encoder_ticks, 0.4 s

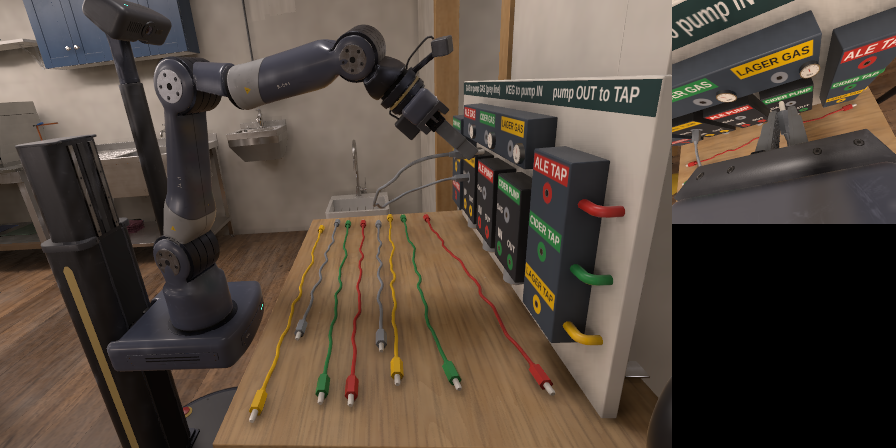R joints 18 22 60 15 54 -20, 645 -142 292, 71 -1 -70, -3 -100 -1, 15. Torso joints 352. Base. Camera 491 -758 404, -10 94 -34, 99 7 -10
2254,2302,2734,2218,2665,1816,15,352,0,0,2048

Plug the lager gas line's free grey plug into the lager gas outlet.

2249,2363,2638,2210,2703,1827,0,352,0,0,2048
